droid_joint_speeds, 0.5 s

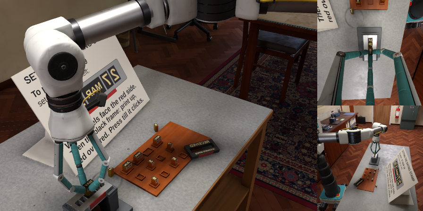R joints 91 -7 -100 52 -83 84 98, 551 192 123, -4 -2 -100, -77 64 2, 9, tips 0 -12 199, 11 7 200, -6 4 199. Torso joints 381. Base. Camera 190 571 650, 37 -75 -55, -89 -45 0

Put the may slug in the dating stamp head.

[-0.03, -0.01, -0.01, -0.02, -0.01, -0.02, -0.01, 1.00, 0.000, 0.000, 0.000, 0.000, 0.000, 0.000, 0.000, 0.000, 0.000, 0.000, 0.000, 0.000, 0.000]
